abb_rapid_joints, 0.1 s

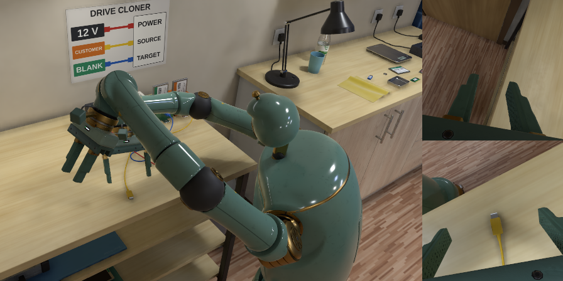R joints 123 5 -86 53 -89 111 -108, 608 43 76, -29 44 -85, 83 55 0, 110. L joints 163 24 -117 64 -135 135 30, 646 312 292, 31 49 -82, 84 -54 -1, 36. Torso joints 109. Base. Camera 278 1011 938, 8 -82 -57, -98 -18 12
T_ROB_R: MoveAbsJ [123.5,5.4,-86.5,53.1,-88.6,110.9,-107.7], vmax, fine, tool0;
T_ROB_R: g_MoveTo 110.0;
T_ROB_L: MoveAbsJ [162.9,24.4,-116.9,63.8,-135.4,135.0,30.4], vmax, fine, tool0;
T_ROB_L: g_MoveTo 35.8;
Set_torso [108.5];
Set_base [0.0,0.0,0.0];

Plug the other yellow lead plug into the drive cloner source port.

T_ROB_R: MoveAbsJ [123.0,5.6,-86.4,53.6,-88.6,110.5,-107.4], vmax, fine, tool0;
T_ROB_R: g_MoveTo 70.0;
